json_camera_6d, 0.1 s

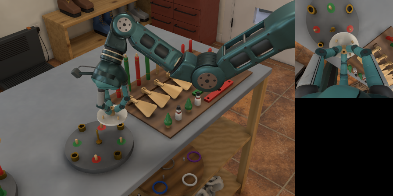R -106 28 916, -2 79 61, 51 -52 69, 12, tips 0 -14 152, 13 7 153, -12 7 152. Base. Camera 690, -5 -80 -60
{"arm": {"position": [-0.106, 0.028, 0.916], "rotation": [-0.860, -0.325, 0.394, 0.510, -0.518, 0.687], "gripper": 0.012, "thumb": [0.000, -0.014, 0.152], "index": [0.013, 0.007, 0.153], "middle": [-0.012, 0.007, 0.152]}, "base": [0.000, 0.000, 0.000]}

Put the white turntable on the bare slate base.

{"arm": {"position": [-0.138, 0.051, 0.894], "rotation": [-0.897, -0.245, 0.368, 0.441, -0.555, 0.706], "gripper": 0.000, "thumb": [0.000, -0.002, 0.146], "index": [-0.004, -0.002, 0.142], "middle": [0.005, -0.002, 0.142]}, "base": [0.000, 0.000, 0.000]}
